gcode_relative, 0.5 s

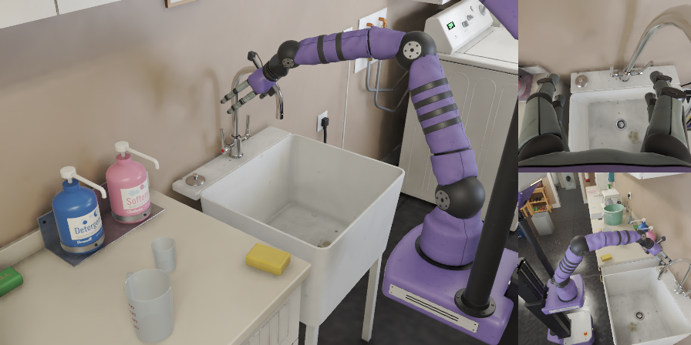R 756 -24 1155, 71 -5 -71, -6 -100 0, 126, tips 18 -74 147, 18 74 147, -18 74 147, -18 -74 147. Camera -197 1158 1793, 52 -68 -51, -80 -60 0

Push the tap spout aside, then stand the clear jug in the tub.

G91 G1 X0.6 Y-52.3 Z-2.1 A-0.1 B0.1 C4.6 S126.1
